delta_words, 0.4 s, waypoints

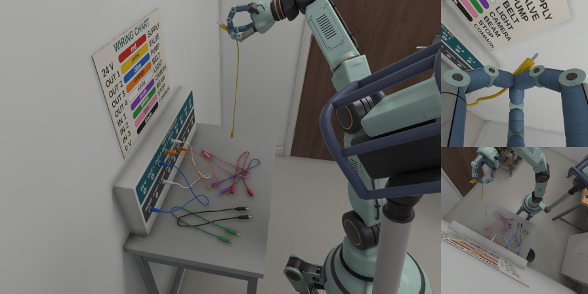R 22 304 942, -87 42 25, 4 -45 89, 1, tips 0 -9 133, 7 3 130, -6 7 135. Base. Camera 829, -1 64 77, 100 2 0

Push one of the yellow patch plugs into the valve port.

R close 1t500506496i496499498m508492493 B500500500
